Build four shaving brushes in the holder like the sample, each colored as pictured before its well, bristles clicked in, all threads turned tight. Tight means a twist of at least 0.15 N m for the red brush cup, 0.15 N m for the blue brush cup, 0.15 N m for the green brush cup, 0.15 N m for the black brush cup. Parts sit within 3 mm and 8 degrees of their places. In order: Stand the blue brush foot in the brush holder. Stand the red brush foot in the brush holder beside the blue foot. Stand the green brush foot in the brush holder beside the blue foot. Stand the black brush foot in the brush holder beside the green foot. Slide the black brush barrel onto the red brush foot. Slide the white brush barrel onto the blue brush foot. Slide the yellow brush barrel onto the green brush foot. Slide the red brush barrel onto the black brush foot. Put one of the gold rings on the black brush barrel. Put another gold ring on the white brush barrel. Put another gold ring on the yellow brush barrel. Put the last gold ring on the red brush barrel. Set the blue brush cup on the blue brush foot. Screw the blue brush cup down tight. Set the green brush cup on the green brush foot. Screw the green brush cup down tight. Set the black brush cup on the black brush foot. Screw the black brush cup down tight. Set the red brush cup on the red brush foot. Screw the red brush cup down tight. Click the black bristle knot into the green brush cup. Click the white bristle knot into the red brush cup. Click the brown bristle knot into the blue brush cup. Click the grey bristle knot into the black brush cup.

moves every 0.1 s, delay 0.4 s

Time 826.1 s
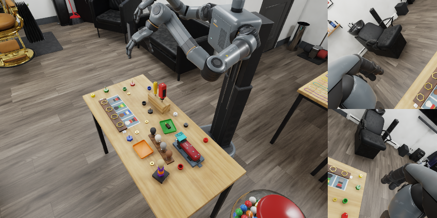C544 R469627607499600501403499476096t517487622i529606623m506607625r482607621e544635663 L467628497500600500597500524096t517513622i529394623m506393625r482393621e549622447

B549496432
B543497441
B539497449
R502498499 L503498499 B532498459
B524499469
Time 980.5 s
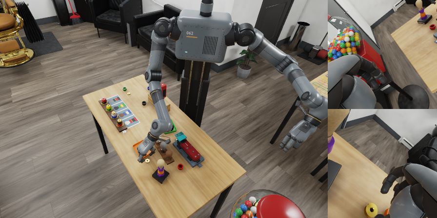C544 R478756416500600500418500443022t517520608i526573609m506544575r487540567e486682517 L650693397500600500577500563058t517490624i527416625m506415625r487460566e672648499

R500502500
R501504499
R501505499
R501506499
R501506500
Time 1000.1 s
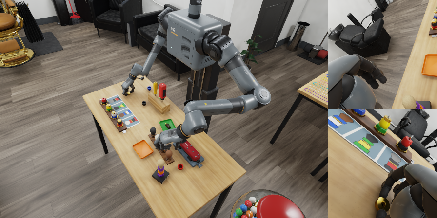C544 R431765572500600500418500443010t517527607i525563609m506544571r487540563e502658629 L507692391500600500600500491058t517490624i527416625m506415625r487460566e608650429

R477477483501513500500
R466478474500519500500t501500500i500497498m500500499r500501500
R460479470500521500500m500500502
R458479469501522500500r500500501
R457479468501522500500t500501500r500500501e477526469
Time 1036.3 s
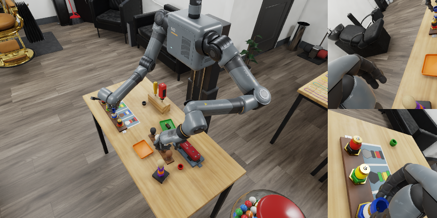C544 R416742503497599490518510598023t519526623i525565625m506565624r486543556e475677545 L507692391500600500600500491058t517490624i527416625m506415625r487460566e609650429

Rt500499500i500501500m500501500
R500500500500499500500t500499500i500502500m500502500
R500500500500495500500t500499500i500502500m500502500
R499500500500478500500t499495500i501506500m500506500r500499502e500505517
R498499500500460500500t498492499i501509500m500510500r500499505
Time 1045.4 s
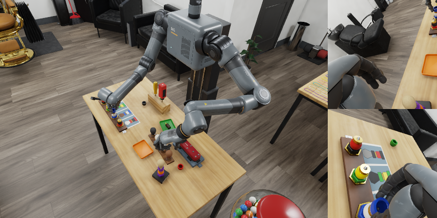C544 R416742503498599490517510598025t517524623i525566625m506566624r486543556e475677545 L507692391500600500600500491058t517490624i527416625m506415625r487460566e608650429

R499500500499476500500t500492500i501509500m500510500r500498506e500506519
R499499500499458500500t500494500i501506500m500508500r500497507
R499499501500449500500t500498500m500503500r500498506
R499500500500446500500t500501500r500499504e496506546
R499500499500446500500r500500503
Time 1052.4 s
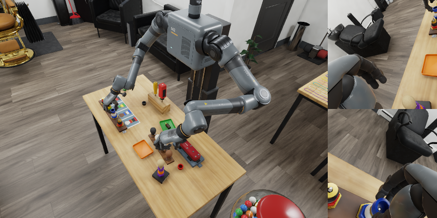C544 R415743502510599503410510458023t516526623i525564624m506566624r487542557e465671594 L507692391500600500600500491058t517490624i527416625m506415625r487460566e608650429

R501501502501527500500
R501502501501527500500e505506476
R501502501501528500500
R501501501501527500500
R501501501501520499500
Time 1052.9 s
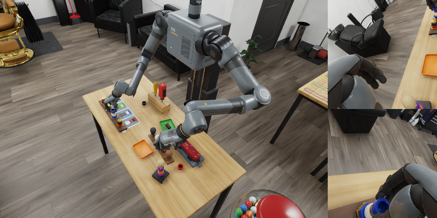C544 R415743503510599496404510527023t516526623i525564624m506567624r486542556e473680581 L507692391500600500600500491058t517490624i527416625m506415625r487460566e609650429

R501502501501513499500
R502501501501510500500
R500500500500498500500
hold
R500500501
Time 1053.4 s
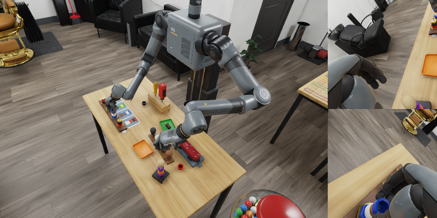C544 R415743503508599493424511564023t515526623i525564624m506567624r486543556e476682569 L507692391500600500600500491058t517490624i527416625m506415625r487460566e608650429

hold
hold
R501502500500511499500
R502503500501520499500
R502503500501515499500t511547474m500475487
hold
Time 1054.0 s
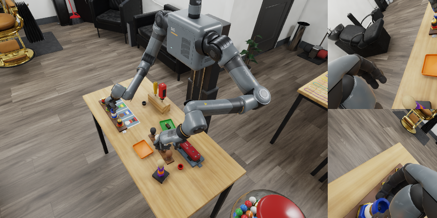C544 R414743503507599493424510564023t516526623i525564624m506566624r486543556e476682568 L507692391500600500600500491058t517490624i527416625m506415625r487460566e608650429

hold
hold
R500500500500500500500
Rt513547474
hold
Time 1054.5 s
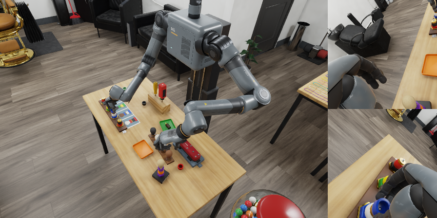C544 R415743503507599492437510577023t514526623i525564624m506567624r486543556e477682563 L507692391500600500600500491058t517490624i527416625m506415625r487460566e608650429

hold
R500500500500500500500
hold
hold
hold
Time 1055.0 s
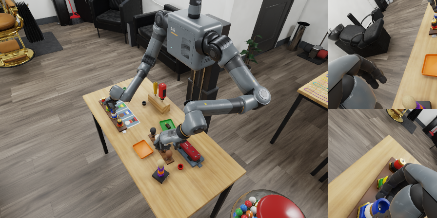C544 R415743503506600492436510576023t515526623i525564624m506567624r486543556e477682563 L507692391500600500600500491058t517490624i527416625m506415625r487460566e608650429

R500501500500502499500t509535486i498481493m500482492
R501503500t503511497i499494498m500494498
Rt500499500i500501500m500501500
Rt500499500i500501500
Rt500499500i500502500m500502500
R501500501499500499500t501499500i500502500m500502500
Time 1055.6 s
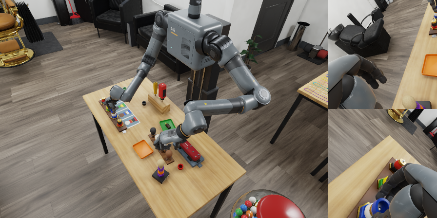C544 R415743503506600493436510576023t516526623i525564624m506567624r486543556e477682563 L507692391500600500600500491058t517490624i527416625m506415625r487460566e608650429

R501490505499499500500t501495500i501506500m500506500r500499502
R501481512500497500500t501490500i501512500m500511500r500498506
R503486530500491500500t501490500i501513500m500512500r500497507
R504497548500484500500t500494500i501508500m500507500r500498506
R506504557500481500500t500498500r500500505e514495567
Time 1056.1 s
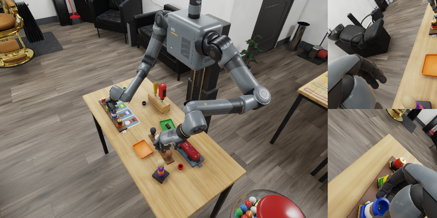C544 R415743503507599492437510577029t515522623i525567625m506569625r486543556e477682563 L507692391500600500600500491058t517490624i527416625m506415625r487460566e608650429

R507506559500480500500e514488568
R507507557500481500500e516481564
R506507557500481500500r500500501e517475561
R506507556499481500500e516469558
R507507557499481500500e515463554
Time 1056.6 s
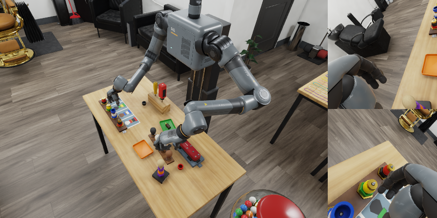C544 R417739522508599494422511562052t517512623i527581625m506581625r487540564e482682586 L507692391500600500600500491058t517490624i527416625m506415625r487460566e608650429

R506506557500481500500
R506507557500481500500
R505509556499482500500
R505510552499483500500
R504511538500486500500
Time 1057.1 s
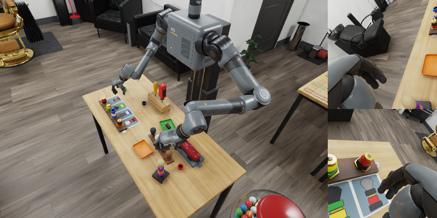C544 R420742549510599496406511533052t517512623i527581625m506581625r487540566e490667618 L507692391500600500600500491058t517490624i527416625m506415625r487460566e608650429

R503513525500490500500
R500509512500495500500
hold
hold
R500500500
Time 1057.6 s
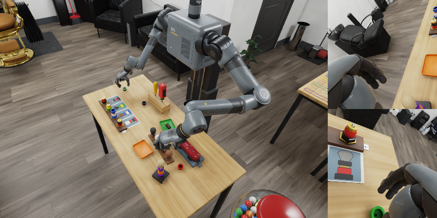C544 R423747579511599500401511500052t517512623i527581625m506581625r487540566e495648635 L507692391500600500600500491058t517490624i527416625m506415625r487460566e608650429

Rt500503500i500497500m500497500
R499504500t500505500m500498500
R497509499500500501500t501518498i499491499m500492498r500500498e498506496
R496514499t500502500i500498500m500498500r500500501
R497516499i500501500r500500501
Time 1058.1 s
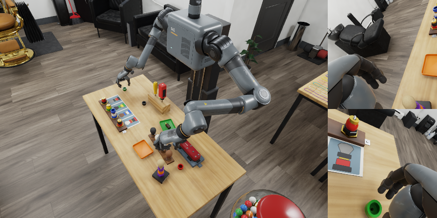C544 R423750584511599501401511493052t517512623i527581625m506581625r487540566e496647635 L507692391500600500600500491058t517490624i527416625m506415625r487460566e609650429

R499515500
R500511500
hold
R500501500
hold
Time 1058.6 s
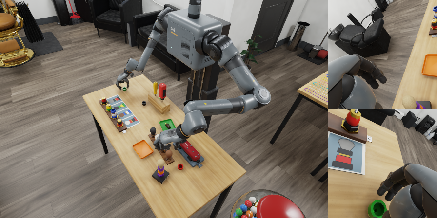C544 R421756583510599501401510493042t517518623i526577625m506577624r487540567e495651633 L507692391500600500600500491058t517490624i527416625m506415625r487460566e608650429

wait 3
R500500500500499500500t500505500i500495500m500495500
R500500500500498500500
Ri500495500m500495500
R500500500500500500500t500504500i500495500m500495500
R500500500500501500500i500495500m500495500
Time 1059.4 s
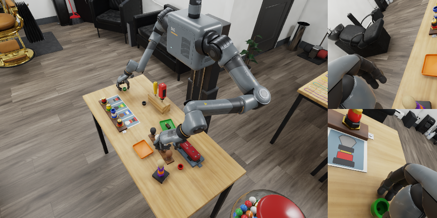C544 R421759583510599501401510493044t517517623i526577625m506577625r487540567e495653631 L507692391500600500600500491058t517490624i527416625m506415625r487460566e608650429

Rt500503500i500495500m500495500
Rt500503500i500495500m500495500
Rt500499500i500495500m500500499
R500500500500501500500t500502500i500499500m500498499
Rt501509498i500498499m500496498r500500498
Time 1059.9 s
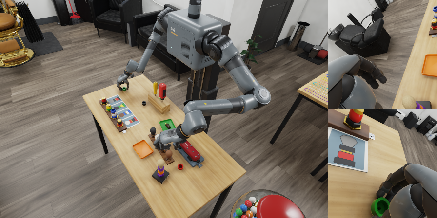C544 R421759583510599501401510491032t517522623i526571625m506570625r487540567e495653631 L507692391500600500600500491058t517490624i527416625m506415625r487460566e608650429

Rt501516497i500496498m500493498r500500497
Rt501512498i500496499m500495499
Ri500495499m500494499r500500497
R500498500i500494499r500500497
R498489496500497500500m500493498r500500497
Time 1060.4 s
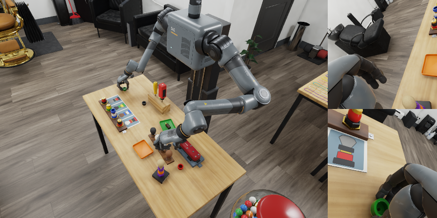C544 R421759583510599501401510493028t517523624i525566625m506567624r487540567e495653631 L507692391500600500600500491058t517490624i527416625m506415625r487460566e608650429

R496481488500494500500t501511497r500500497
R492479473500489500500t501512497r500500497
R488480458500485500500
R484482450500482500500m500493497r500501498
R483483448500481500500t501512497i500494498r500501498
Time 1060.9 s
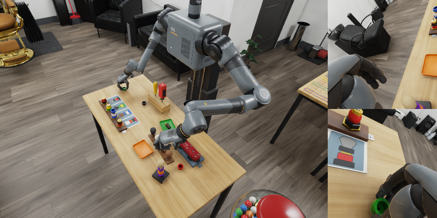C544 R421758583510599501401510492026t517524623i525566625m506567625r487540562e495652632 L507692391500600500600500491058t517490624i527416625m506415625r487460566e608650429

R484484449500482500500t501514497i499493498m500492497e460496485
R484483448499481500500t501515497r500501499e460496482
R484484448499481500500
R484484448500482500500r500501499
R485486450500483500500
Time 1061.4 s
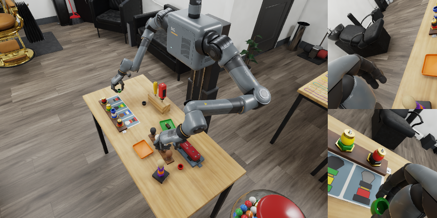C544 R415746561509599504407510464025t517524623i525566625m506566625r487541558e480649629 L507692391500600500600500491058t517490624i527416625m506415625r487460566e608650429

R485488452499483500500
R488495462499486500500
R492501475500490500500
R496503488
hold
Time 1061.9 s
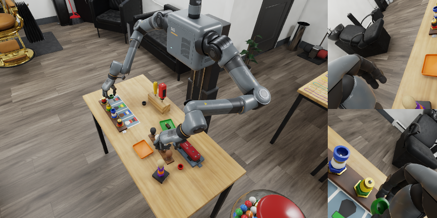C544 R406738533507599507425510435025t517524623i525566624m506566624r486543556e460648617 L507692391500600500600500491058t517490624i527416625m506415625r487460566e609650429

R501500500499500500500
hold
R500500500
hold
hold
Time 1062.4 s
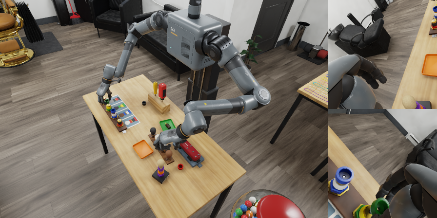C544 R402738521506599508436511424025t517524623i525566624m506566624r486543556e453650608 L507692391500600500600500491058t517490624i527416625m506415625r487460566e609650429

R500500501
R500501501
hold
hold
hold
hold
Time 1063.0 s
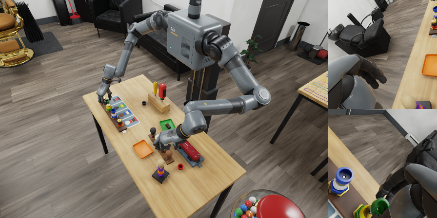C544 R402738521506600508436510424025t517524623i525566624m506566624r486543556e453650609 L507692391500600500600500491058t517490624i527416625m506415625r487460566e608650429

R500502501499500501500
R501504501
R501505501499500501500
R500504500499500501500
R500505500
R500505500
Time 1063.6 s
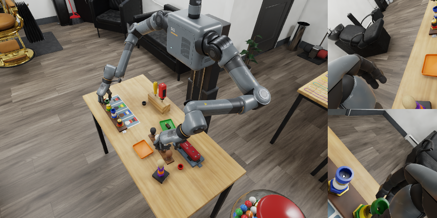C544 R402738521506600507436509424025t517524623i525566624m506566624r486543556e453650609 L507692391500600500600500491058t517490624i527416625m506415625r487460566e609650429

R500505500
R500504500
R500504500
R501505500
R500500500
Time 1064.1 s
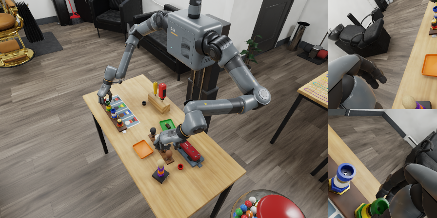C544 R402741521505600506436508424025t517524623i525566624m506566624r486543556e455652608 L507692391500600500600500491058t517490624i527416625m506415625r487460566e609650429

hold
hold
hold
R500500501
hold
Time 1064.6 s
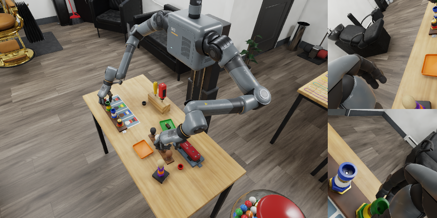C544 R402742521505600506436508424025t517524624i525566624m506566624r486543556e455653608 L507692391500600500600500491058t517490624i527416625m506415625r487460566e609650429

hold
R500502500500522500500
R499503500500545500500t502527491i499487496m500486494r500500501
R499502501500554500500t505543480i498479492m500478489e532543482
R499502502501555500500t506548474i498476490m500476487
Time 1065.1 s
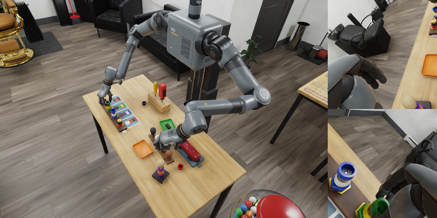C544 R402742521505600506436508424025t517524624i525566624m506566624r486543556e455653608 L507692391500600500600500491058t517490624i527416625m506415625r487460566e609650429

R499502501501554500500t507549474i498475490m500474487
R499502502501555500500e514527458
R500502502501556500500r500500499
R500502502501555500500t510548474m500473486
R500503501501554499500
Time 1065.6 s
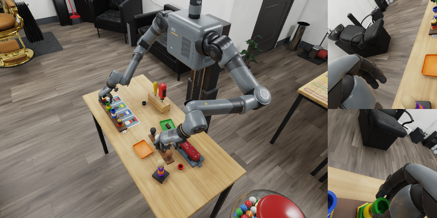C544 R402742521508600500400508495023t515526623i525565624m506566624r486543557e467669601 L507692391500600500600500491058t517490624i527416625m506415625r487460566e609650429

R501503501501554499500e498504448
R501502501501554499500
R501502501501555499500
R502502501500556499500
R503502500500551500500
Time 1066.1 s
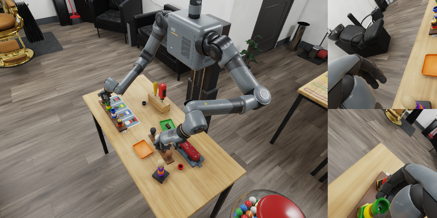C544 R402742522504600493443508582023t514526623i525565624m506566624r486543556e473680576 L507692391500600500600500491058t517490624i527416625m506415625r487460566e609650429

R502503499501532499500
R501502500500512499500t511548474i498475490
R501502500
hold
R500502500500500500500t507538483i498481493m500479490
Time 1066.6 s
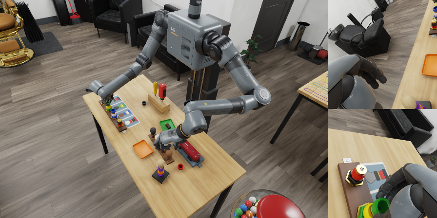C544 R403742522497600492534508594023t514526623i525565624m506566624r486543556e469677552 L507692391500600500600500491058t517490624i527416625m506415625r487460566e608650429

R500501500500499500500t501514496i499493498m500493497
R500500500500498500500t499500500i500501500m500501500
Rt499499500m500502500
R500500501500499500500t499499500i500502500m500502500
R500500501500499500500t499499500i500502500m500502500
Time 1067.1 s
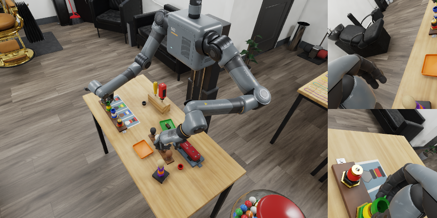C544 R403742522497600493538508592023t517526623i525565624m506566624r486543556e468675549 L507692391500600500600500491058t517490624i527416625m506415625r487460566e608650429

R500500500499495500500t500495499i501506500m500505500r500499502
R499500500499477500500t501492499i501509500m500510500r500499505e505508519
R498499500499457501500t501494500i501506500m500507500r500498507
R499500501498447501500t501498500m500503500r500498506
R500500500498444500500t500501501r500499505e508507551
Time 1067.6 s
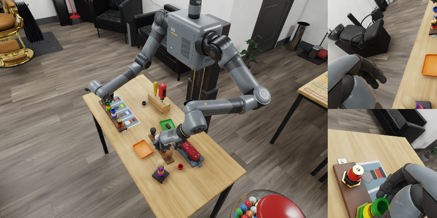C544 R403742522497600493536508593029t516522624i525568625m506569624r486543556e468676550 L507692391500600500600500491058t517490624i527416625m506415625r487460566e609650429

R500500499499443500500
R499500499499442500500r500500502
R499500499499442500500t500501500e496488554
R499500498499442500500r500500501
R499500498499443500500
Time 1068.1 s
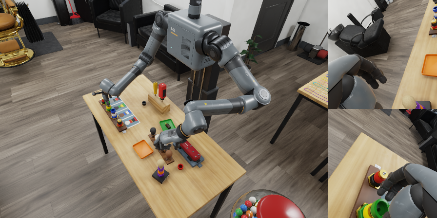C544 R402742522504600491452510587043t516516623i526575625m506576624r487540565e472681568 L507692391500600500600500491058t517490624i527416625m506415625r487460566e608650429

R500499499499443500500e484472542
R500499499498443500500
R499499499498443500500
R499498499498445500500
R499498499499447500500
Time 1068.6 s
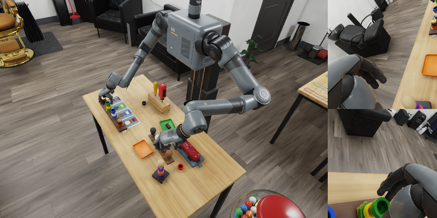C544 R402742521510599500401510509042t516518624i526575625m506576624r487540566e470674595 L507692391500600500600500491058t517490624i527416625m506415625r487460566e608650429

R498498499499454500500
R496497500498462500500
R496497500499465500500
R496497501500465500500e477478480
R498497500500465500500e484492479
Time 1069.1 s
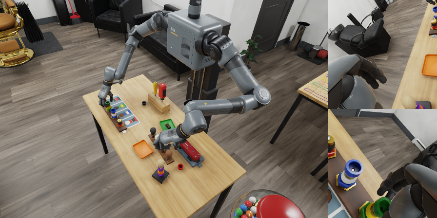C544 R403743521505599510450511414042t516518624i526575625m506576624r487540567e455654607 L507692391500600500600500491058t517490624i527416625m506415625r487460566e608650429

R499497498499460500500
R500498498499454499500
R499498498500448499500
R499498499500445500500e490509459
R499498499500443500500
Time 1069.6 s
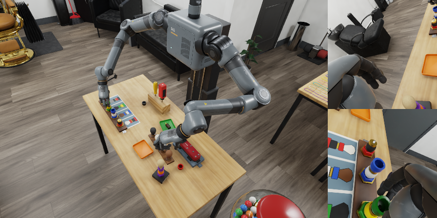C544 R403743522497599511516511402042t516518624i526575625m506576624r487540567e442641599 L507692391500600500600500491058t517490624i527416625m506415625r487460566e609650429

R499498499500442500500
R499498499500457500500
R499498499501481500500
R499498500
hold
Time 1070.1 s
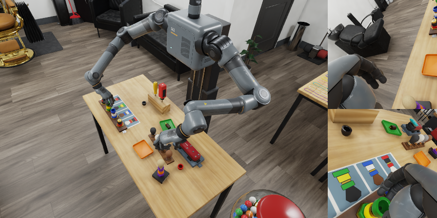C544 R403743522490599504586511451042t516518624i526575625m506576624r487540567e438646581 L507692391500600500600500491058t517490624i527416625m506415625r487460566e608650429

hold
hold
hold
R500499499
hold
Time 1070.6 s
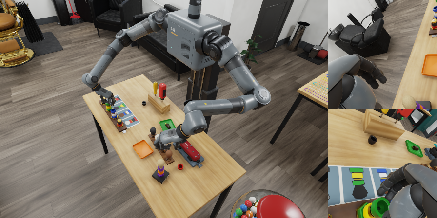C544 R403742522490599501599511487042t516518624i526575625m506576624r487540567e437647573 L507692391500600500600500491058t517490624i527416625m506415625r487460566e609650429

hold
R500500500t500501500
R500500500500501500500t500505500i500495500m500496500
R501500500500502500500
R501500501500502500500t500505500i500495500m500496500
Rt500504500i500495500m500496500
